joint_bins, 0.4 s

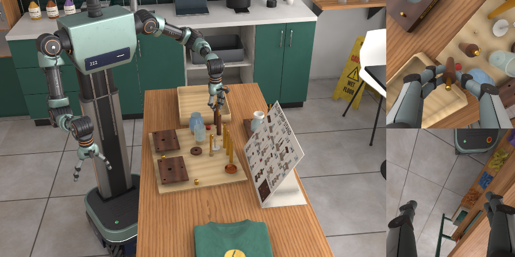R joints 10 8 104 8 -114 -88, 457 -274 116, 0 0 -100, 0 100 0, 126, tips 0 -75 146, 12 74 147, -12 74 147. L joints -12 60 111 58 -89 125, 377 442 141, 0 0 -100, 29 -96 0, 15, tips 0 16 145, 12 -16 146, -12 -16 146. Torso joints 809. Base. Camera 1867 -647 1230, -71 45 -55, 56 83 -4

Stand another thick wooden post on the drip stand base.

128 128 128 128 128 128 255 128 128 128 128 128 128 128 128 128 140 156 109 158 134 108 1 128 128 128 128 128 128 128 128 128 128 128 128 128
